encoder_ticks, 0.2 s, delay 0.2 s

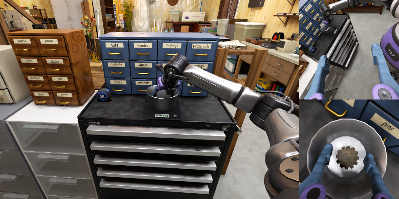R joints 51 69 -38 94 -125 77 41, 573 -545 1029, 53 -24 -81, -42 -91 0, 76. L joints 82 25 -32 106 -69 89 -15, 380 40 1309, -7 -82 -57, -98 16 -11, 100. Torso joints 253. Camera 109 -60 1370, 66 -58 -48, -66 -75 0
2626,2838,1611,3112,621,2928,2513,76,2985,2337,1681,3258,1263,3065,1880,100,253

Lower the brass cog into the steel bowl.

2697,2867,1649,3183,655,3034,2519,76,2985,2337,1681,3258,1263,3065,1880,100,253
